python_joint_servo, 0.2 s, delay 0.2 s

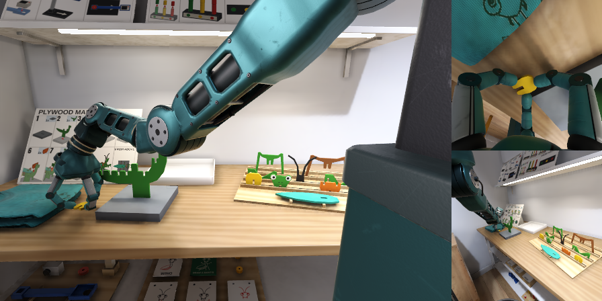R joints -45 47 51 34 -77 121, 449 449 788, 0 0 -100, 21 -98 0, 31, tips 0 -26 136, 19 11 135, -21 12 136. Torso joints 585. Base. Camera -142 180 1073, 95 -18 -24, -19 -98 0
arm.servo_j([-0.779, 0.827, 0.893, 0.592, -1.337, 2.116])
arm.gripper.move(0.031)
arm.move_thumb(0.000, -0.026, 0.136)
arm.move_index(0.019, 0.011, 0.135)
arm.move_middle(-0.021, 0.012, 0.136)
torso.move(0.585)
base.move(0.000, 0.000, 0.000)

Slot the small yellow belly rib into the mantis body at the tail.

arm.servo_j([-0.780, 0.825, 0.899, 0.592, -1.340, 2.118])
arm.gripper.move(0.017)
arm.move_thumb(0.000, -0.024, 0.135)
arm.move_index(0.017, 0.010, 0.135)
arm.move_middle(-0.017, 0.009, 0.134)
torso.move(0.618)
